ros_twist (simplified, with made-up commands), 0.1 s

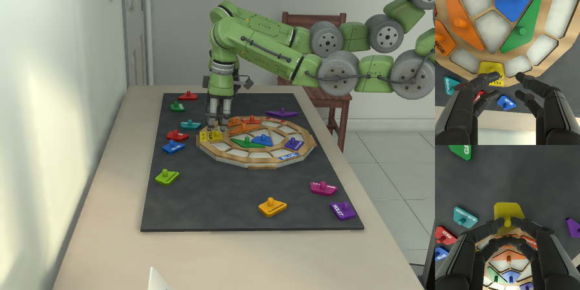R 651 -111 90, 1 0 -100, -79 -61 -1, 6, tips 18 -11 145, 18 12 146, -18 5 143, -18 -5 143. L 642 96 85, 10 3 -99, -29 96 0, 26, tips 19 21 146, 18 -21 147, -18 -21 146, -18 22 147. Base. Camera 430 1423 632, 14 -90 -42, -99 -16 2

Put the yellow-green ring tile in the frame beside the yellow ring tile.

right_twist: {linear: {x: -0.066, y: 0.164, z: 0.000}, angular: {x: 0.00, y: -0.03, z: -1.22}}
right_gripper: {position: 0.000}
right_thumb: {thumb_x: 0.000, thumb_y: 0.000, thumb_z: 0.000}
right_index: {index_x: 0.000, index_y: 0.000, index_z: 0.000}
right_middle: {middle_x: 0.000, middle_y: 0.010, middle_z: 0.006}
right_ring: {ring_x: 0.000, ring_y: 0.000, ring_z: 0.000}
left_twist: {linear: {x: 0.096, y: 0.203, z: 0.005}, angular: {x: 0.10, y: -0.19, z: 0.15}}
left_gripper: {position: 0.026}
left_thumb: {thumb_x: 0.000, thumb_y: 0.000, thumb_z: 0.000}
left_index: {index_x: 0.000, index_y: 0.000, index_z: 0.000}
left_middle: {middle_x: 0.000, middle_y: 0.000, middle_z: 0.000}
left_ring: {ring_x: 0.000, ring_y: 0.000, ring_z: 0.000}
cmd_vel: {linear: {x: 0.000, y: 0.000}, angular: {z: 0.00}}
